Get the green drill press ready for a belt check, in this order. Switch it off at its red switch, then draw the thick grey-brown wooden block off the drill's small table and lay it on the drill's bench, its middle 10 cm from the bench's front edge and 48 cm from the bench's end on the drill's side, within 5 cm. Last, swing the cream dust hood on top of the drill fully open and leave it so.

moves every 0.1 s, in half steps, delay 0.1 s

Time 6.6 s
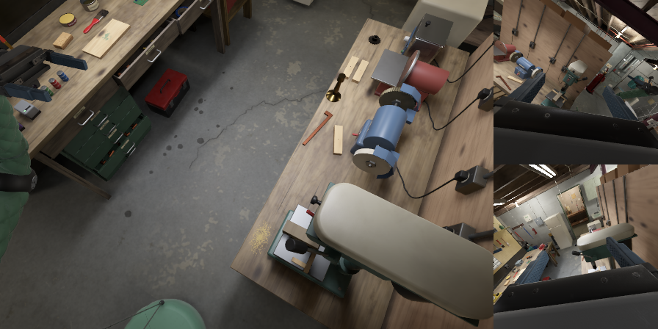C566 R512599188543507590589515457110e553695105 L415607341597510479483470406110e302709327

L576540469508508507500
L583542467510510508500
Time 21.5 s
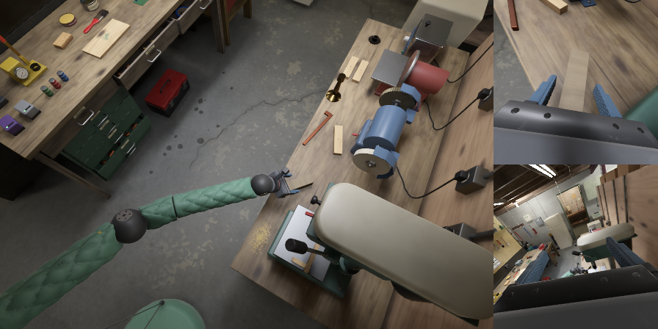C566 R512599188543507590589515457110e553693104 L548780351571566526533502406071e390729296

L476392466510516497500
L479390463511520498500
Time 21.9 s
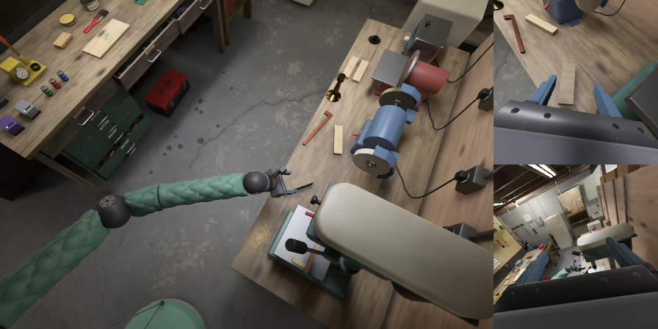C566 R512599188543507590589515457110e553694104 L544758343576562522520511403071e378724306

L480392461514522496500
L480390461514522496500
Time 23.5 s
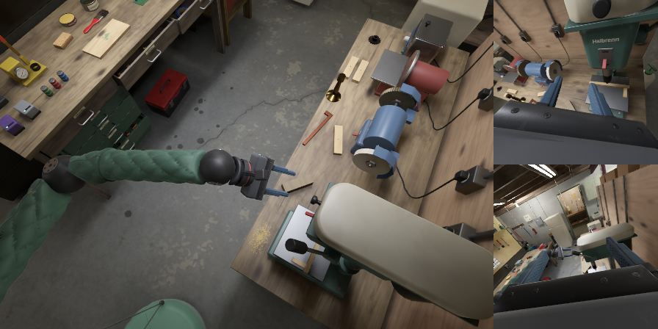C566 R512599188543507590589515457110e553694104 L528672311587550496467550420050e360682322

L502416452512518496500
L525436447510516497500
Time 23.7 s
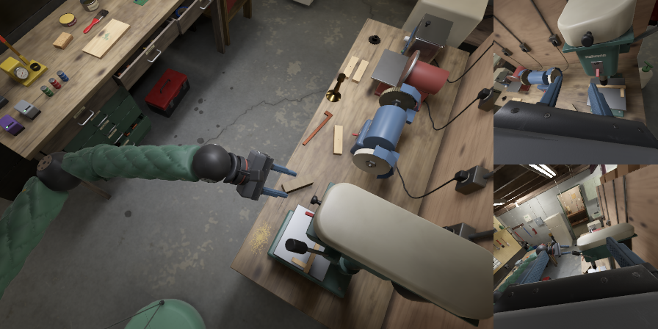C566 R512599188543507590589515457110e553694104 L528662306587549492463555425050e361678322

L545462448507510498500
L555490458
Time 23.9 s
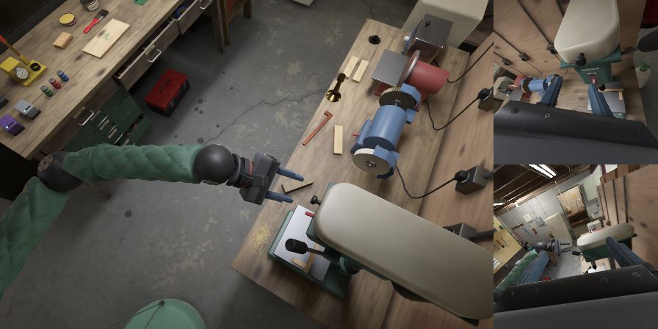C566 R512599188543507590589515457110e553694104 L533658300587549490460557428050e367675319

L547502468
L531502477
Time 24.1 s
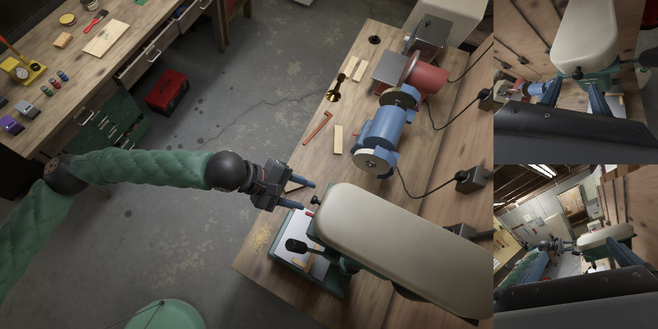C566 R513599188543507590589516457110e553694104 L541659296587549490460557428050e373674317

L515500488
L505498491
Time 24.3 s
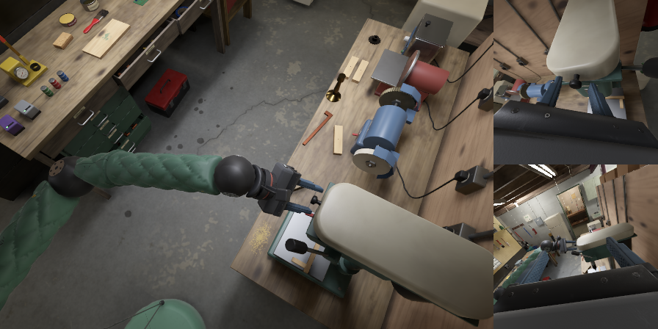C566 R512599188543507590589515457110e553693104 L542659295587549490460557428050e375674316

hold
hold
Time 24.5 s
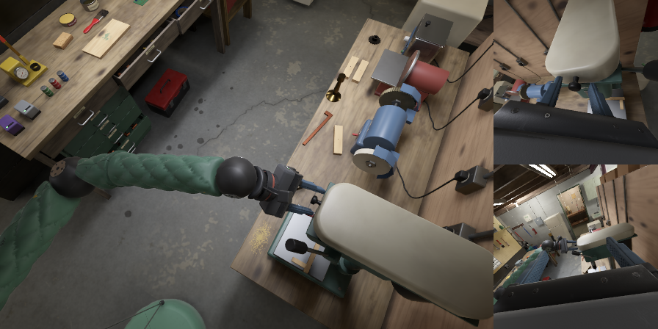C566 R512599188543507590589515457110e553693104 L542659295587548490460557428050e375674315

hold
L499496497
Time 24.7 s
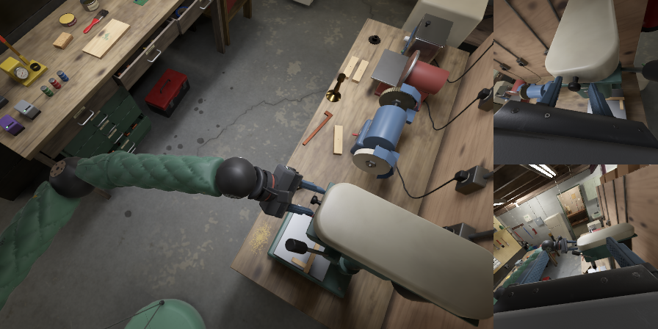C566 R512599188543507590589515457110e553694104 L542659295587548490460557428050e375674315

hold
hold
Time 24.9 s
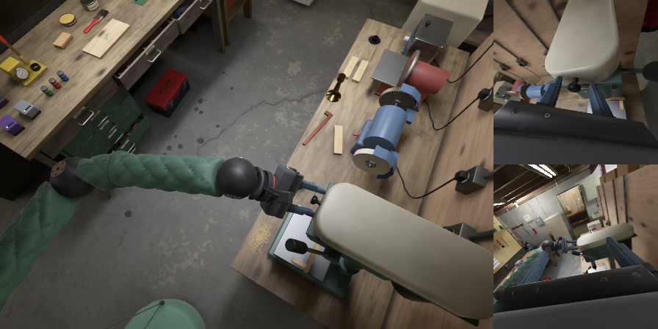C566 R512599188543507590589515457110e553694104 L543659295587548490460557428050e376674315

L494496498500500500460
L494496498500500500460
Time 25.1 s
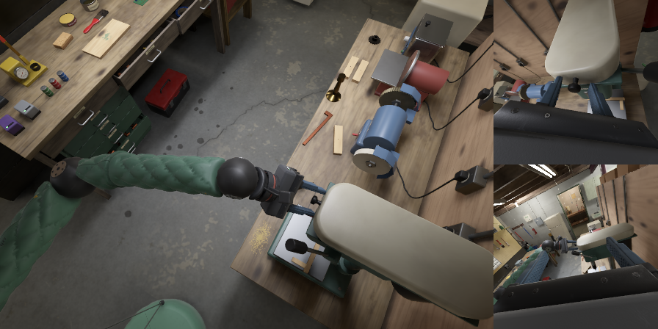C566 R512599188543507590589515457110e553694104 L543659295587549490460557428050e375674315

L494496498500500500460
L496496499501500498462
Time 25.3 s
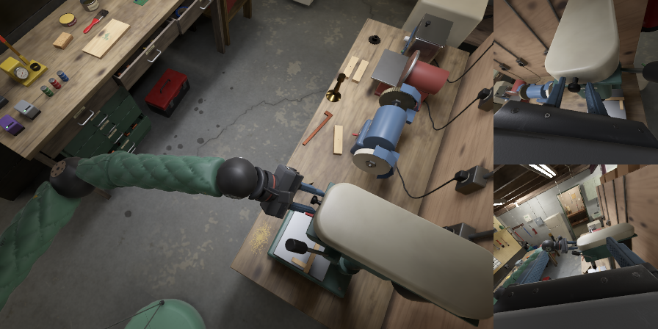C566 R512599188543507590589515457110e553694104 L543659295587548490460557428021e375674315

hold
hold
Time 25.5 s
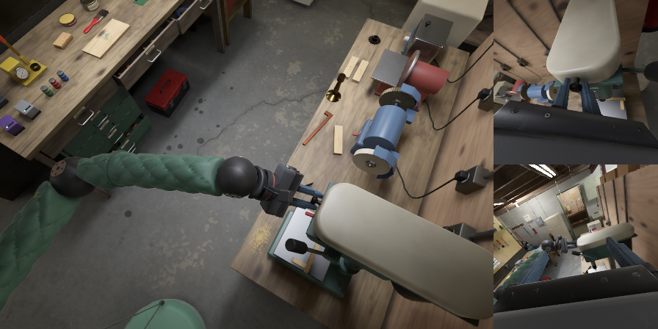C566 R512599188543507590589515457110e553694104 L543659295587548490460557428021e375674315

L496498494497502501500
L495494496492502504500
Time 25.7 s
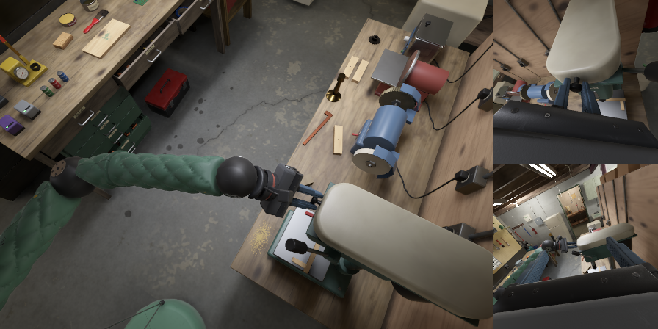C566 R512599188543507590589515457110e553694104 L543659295587548490460557428021e375674315

L497486497484504505500
L500478500473506505500
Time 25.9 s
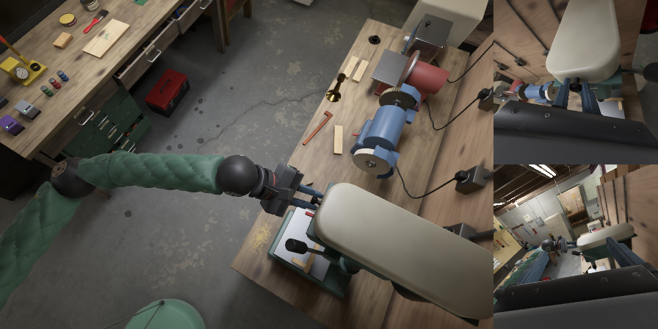C566 R512599188543507590589515457110e553694104 L543658295586549486458552426021e376675315

L501472503466506505500
L502472505465504505500
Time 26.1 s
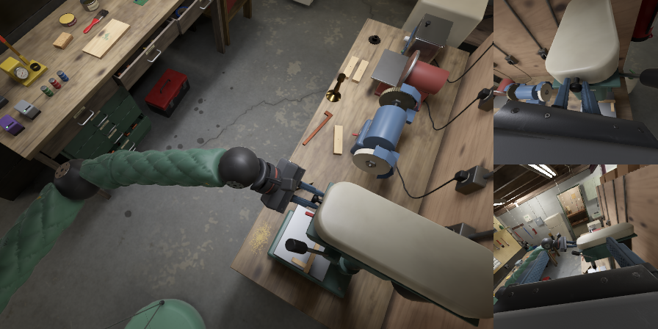C566 R512599188543507590589515457110e553694104 L543656296584549477454541421021e379676314

L504472506465502505500
L506472508465502505500
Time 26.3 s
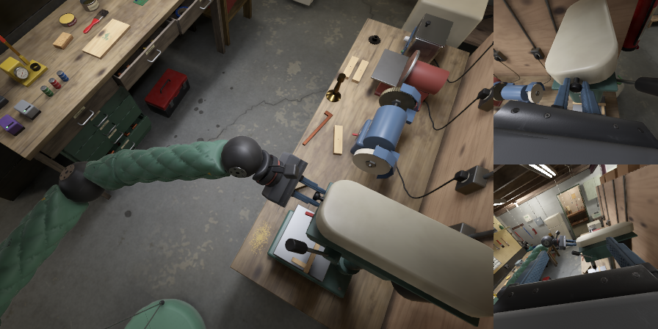C566 R512599188543507590589515457110e553693104 L544654297582548469452529417021e381678312

L505474510466500505500
L507474511465500505500
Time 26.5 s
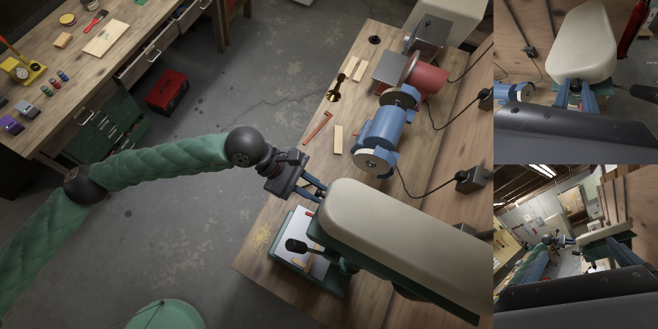C566 R512599188543507590589515457110e553693104 L544652298581546463451517414021e384679311

L506476513465500505500
L508478513465498503500
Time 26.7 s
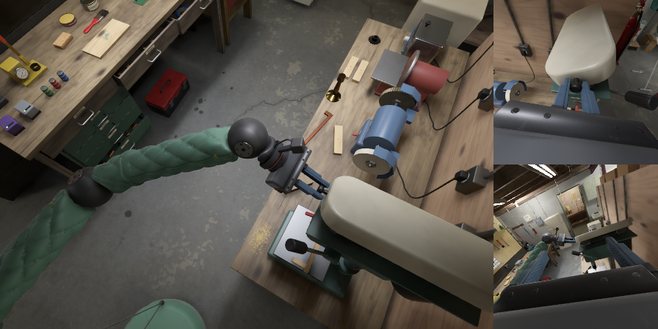C566 R512599188543507590589515457110e553694104 L545649300579541455450500413021e387680309

L507480515465498505500
L509482516465496505500
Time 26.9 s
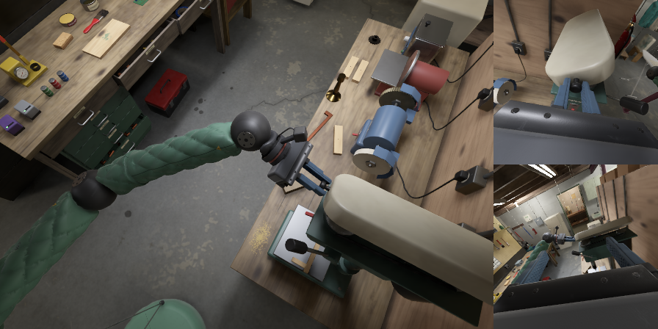C566 R512599188543507590589515457110e553693104 L546647301578537450451488414021e389681307

L509482516465496505500
L511484518465496505500
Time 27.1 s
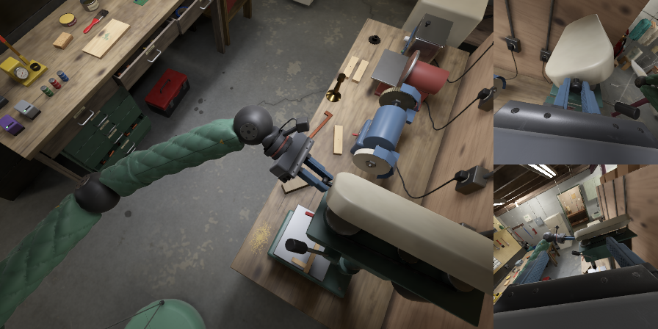C566 R512599188543507590589515457110e553694104 L547646303578531446452475416021e391682306

L511486518464494507500
L511488518464494507500
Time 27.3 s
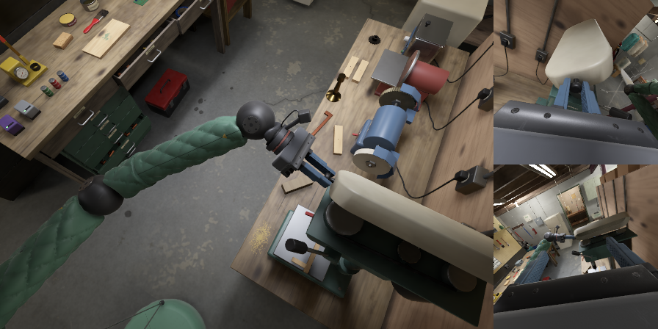C566 R512599188543507590589515457110e553694104 L548645305578527444453466418021e393682304

L511490518464492507500
L511492518464492507500
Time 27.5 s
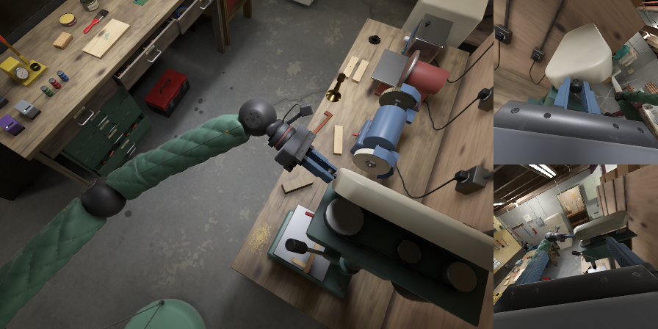C566 R512599188543507590589515457110e553694104 L550644307579521442456454423021e395683303

L511494518466492507500
L512496521466492507500
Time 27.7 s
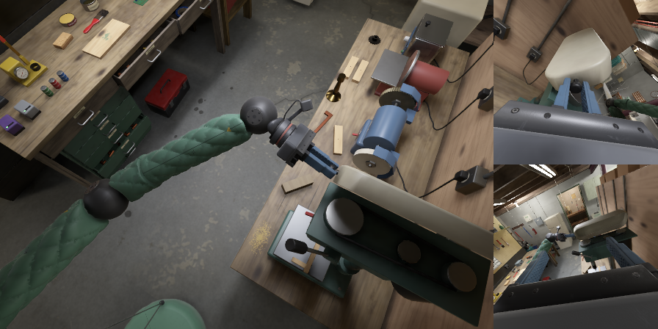C566 R512599188543507590589515457110e553694104 L551643309580516442459443429021e397684302

L512498521467490510500
L511500518467490510500
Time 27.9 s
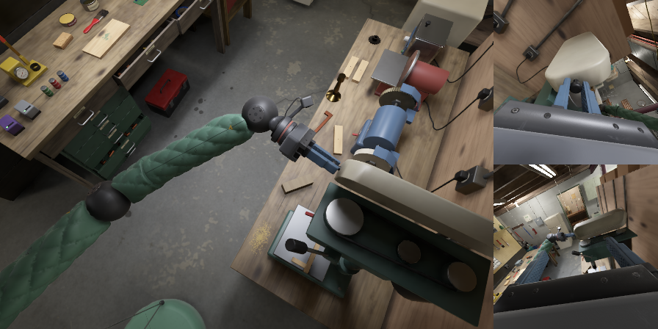C566 R512599188543507590589515457110e553694104 L552643312581511442463433436021e398685301

L511502518467490510500
L511502518467490510500
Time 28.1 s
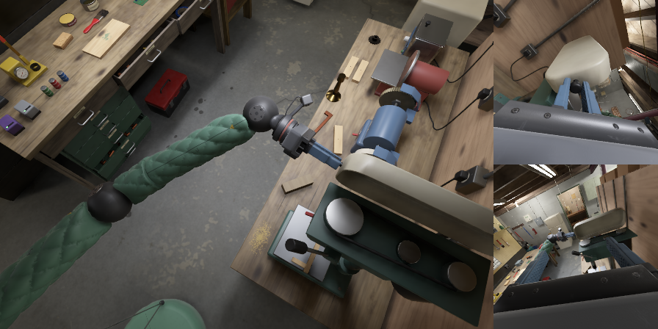C566 R512599188543507590589515457110e553694104 L554643314583507444468424444021e398686301

L509504518469490510500
L507506515471490509500
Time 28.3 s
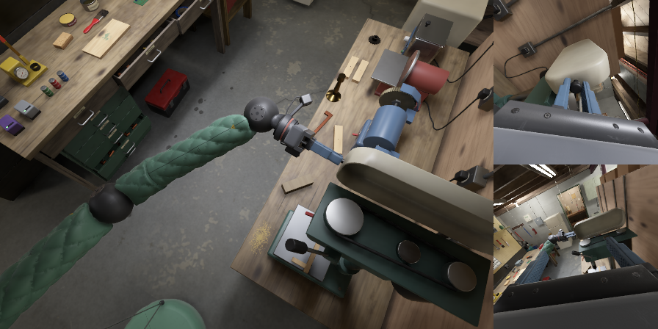C566 R512599188543507590589515457110e553694104 L555644316584503446473416453021e399687300

L506504513476490509500
L504504508483492507500
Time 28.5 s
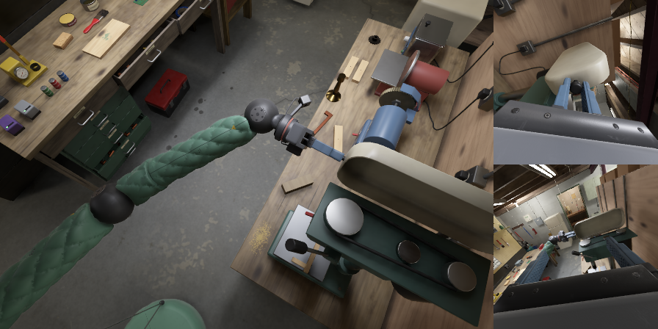C566 R512599188543507590589515457110e553694104 L556645318586501449477411460021e398688300

L501502503490496505500
L498500499495498502500
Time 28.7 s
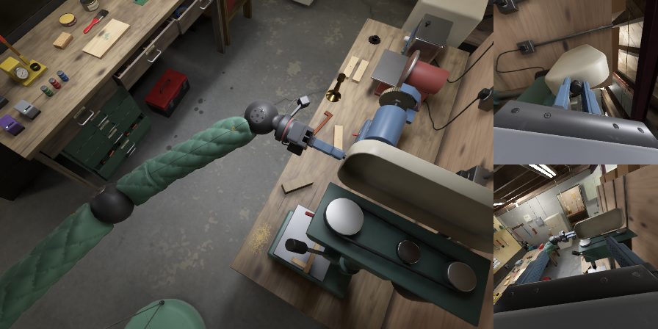C566 R512599188543507590589515457110e553694104 L557645319587500450479409464021e398689301

L499500497
hold
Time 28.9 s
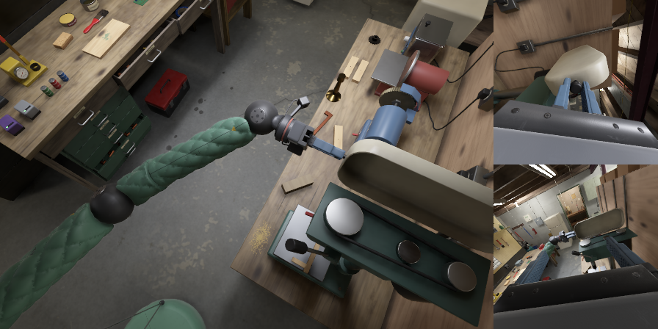C566 R512599188543507590589515457110e553694104 L557645319587500451479409464021e398689301

L499500497499500502500
hold
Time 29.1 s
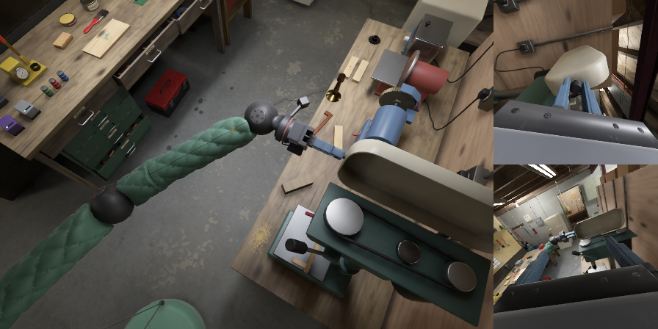C566 R512599188543507590589515457110e553694104 L557645319587500451480409464021e398689300

hold
L499500497500498500533
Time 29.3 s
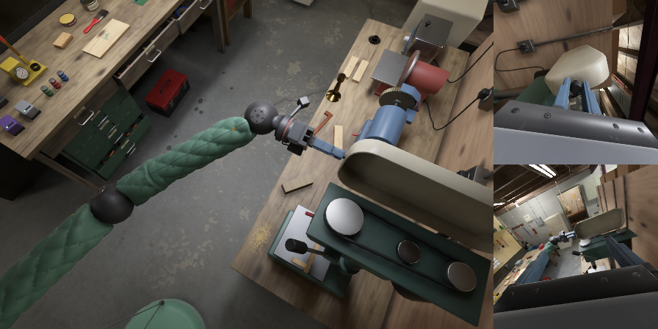C566 R512599188543507590589515457110e553694104 L557645319587500451480409464021e398689300

hold
L499500497499500502500
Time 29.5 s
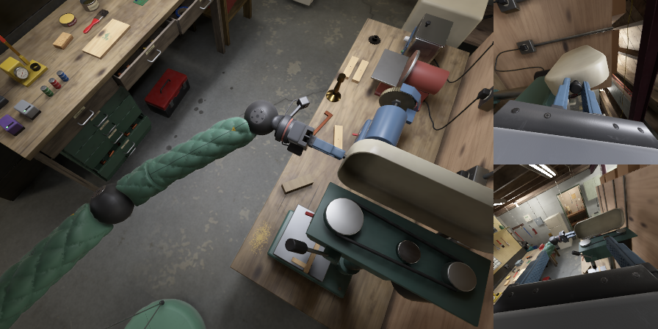C566 R512599188543507590589515457110e553694104 L557645319587500451480409464044e398689300

hold
hold
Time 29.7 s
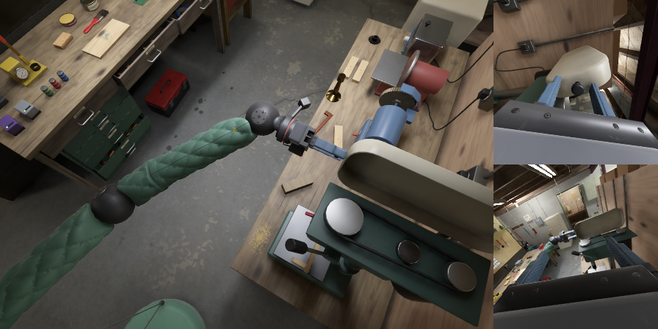C566 R513599188543507590589515457110e553694104 L558646319587500451481408465054e398689300

hold
L484494503
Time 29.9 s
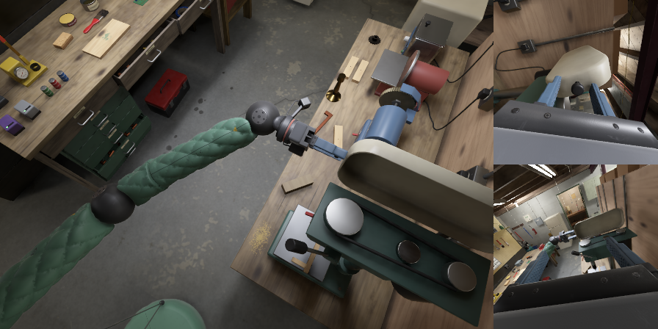C566 R512599188543507590589515457110e553693104 L557645319587500451481408465054e398689301

L473494510
L455496520500500500535
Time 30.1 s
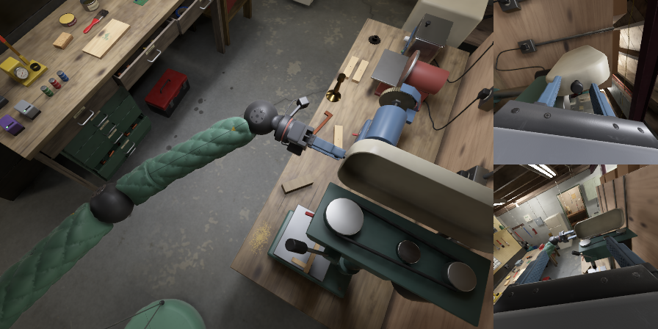C566 R512599188543507590589515457110e553693104 L555645320587500451481408465054e396690302

L436496531
L423496539
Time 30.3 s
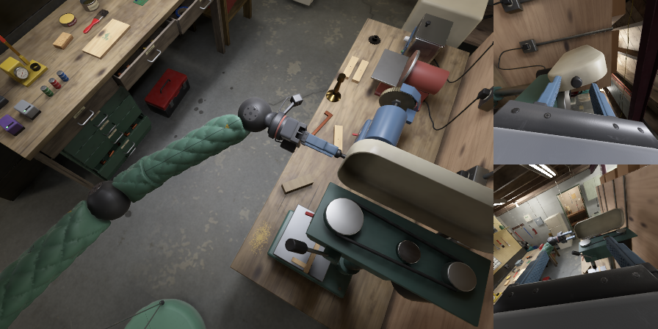C566 R512599188543507590589515457110e553693104 L549645323587501451481408465065e391692306

L421494540
L431494533
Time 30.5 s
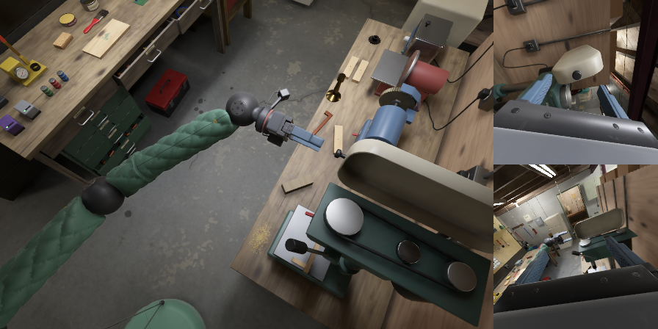C566 R512599188543507590589515457110e553693104 L541645328587501451481408465089e384694310

L452496524
L470498513
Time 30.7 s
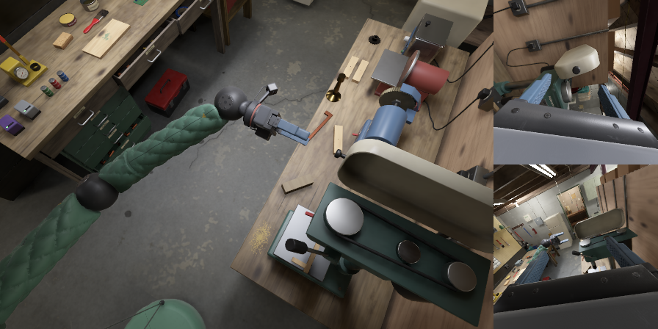C566 R512599188543507590589515457110e553694104 L535645331587500451481408465089e380695312

L482496504
L487496500
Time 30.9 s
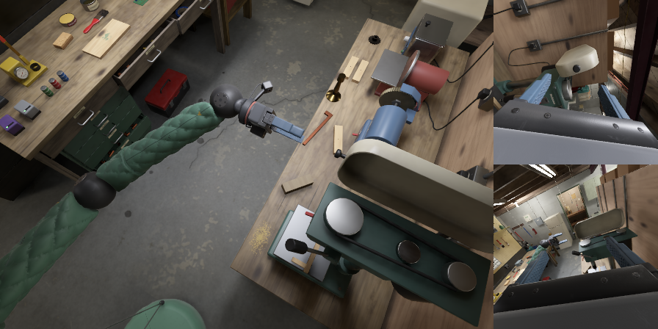C566 R512599188543507590589515457110e553694104 L533645332587501451481408465089e378696313

hold
hold
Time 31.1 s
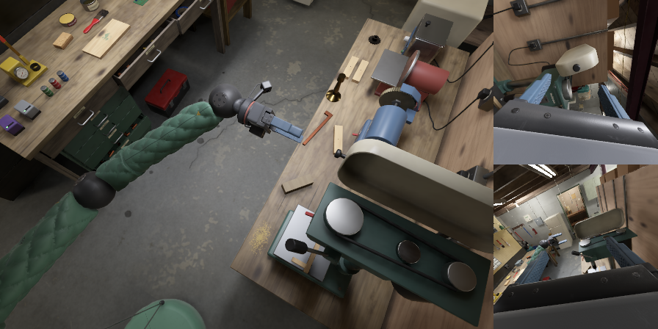C566 R512599188543507590589515457110e553694104 L533645332587501451481408465089e378696313

hold
hold
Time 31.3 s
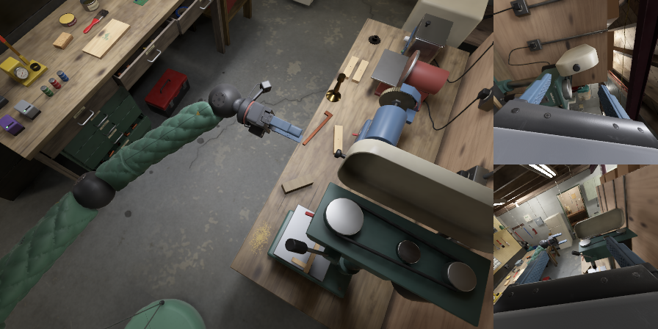C566 R512599188543507590589515457110e553694104 L533645332587500451481408465089e378696313

L496496499
hold
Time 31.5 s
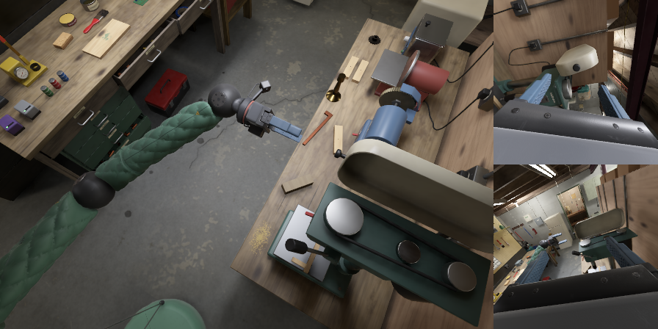C566 R512599188543507590589515457110e553694104 L533645332587500451481408465089e378696313

hold
hold
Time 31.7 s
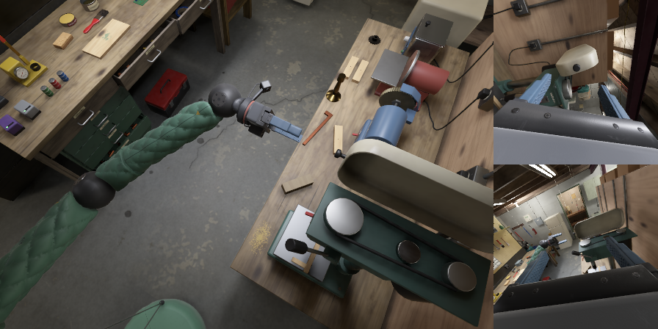C566 R512599188543507590589515457110e553694104 L533645332587501451481408465089e378696313

hold
hold
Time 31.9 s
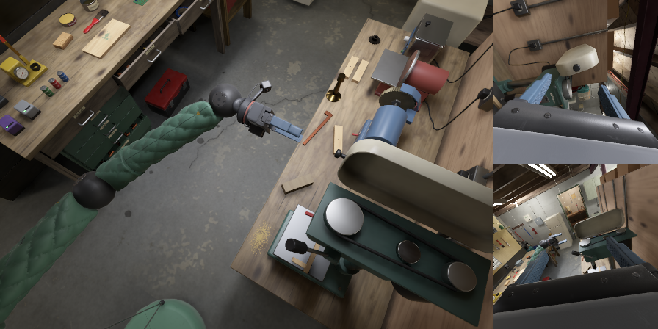C566 R512599188543507590589515457110e553694104 L533645332587501451481408465089e378696313

hold
hold
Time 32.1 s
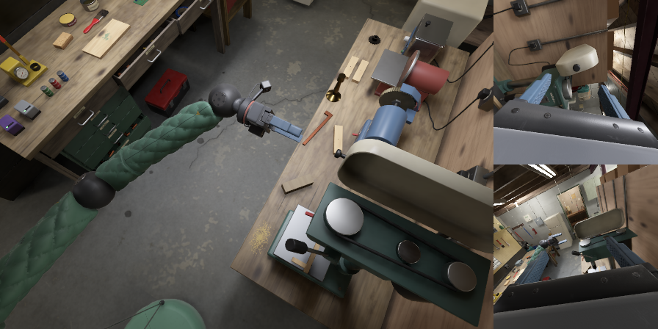C566 R512599188543507590589515457110e553694104 L533645332587500451481408465089e378696313

hold
hold
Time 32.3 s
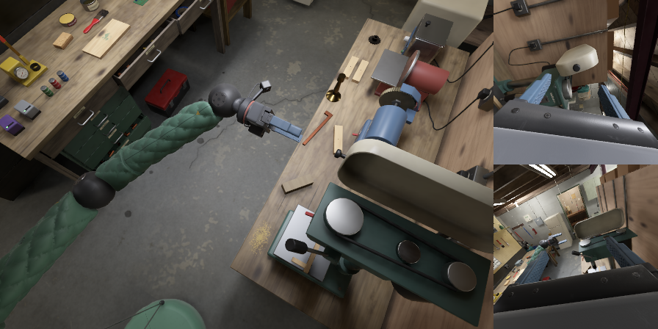C566 R512599188543507590589515457110e553694104 L533645332587501451481408465089e378696313

done
